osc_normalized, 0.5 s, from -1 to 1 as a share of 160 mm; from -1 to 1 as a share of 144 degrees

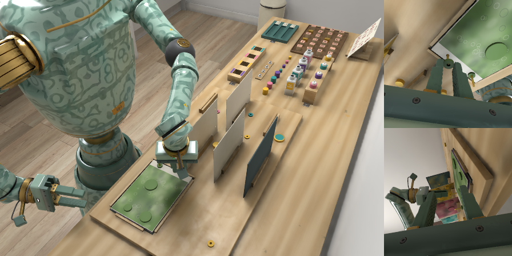R 281 -319 83, 89 42 -17, -15 -8 -99, 40. L 459 -94 84, -11 19 -98, -87 -50 0, 17. Base. Camera 820 -576 813, -39 61 -69, 86 52 -3

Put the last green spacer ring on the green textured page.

[0.000, 0.000, 0.000, 0.000, 0.000, 0.000, 0.27, -0.045, 0.077, -0.019, 0.000, 0.000, 0.000, 0.77, 0.000, 0.000, 0.000]
